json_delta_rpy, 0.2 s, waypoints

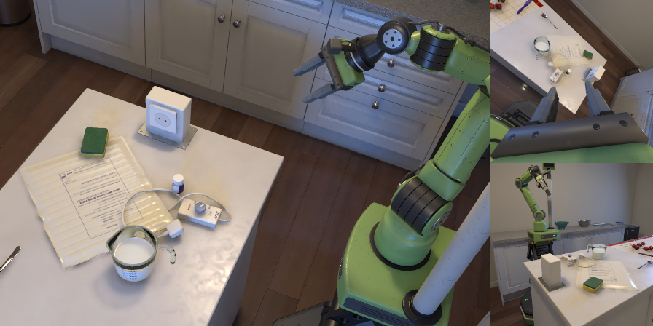R 344 -47 495, 66 14 -74, 64 -63 45, 52. Camera 206 953 1368, 15 -64 -75, -93 -35 11

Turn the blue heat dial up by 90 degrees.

{"arm": {"position": {"x": 27.8, "y": 23.2, "z": 1.3}, "rotation": {"roll": -14.7, "pitch": 0.6, "yaw": 9.5}}}
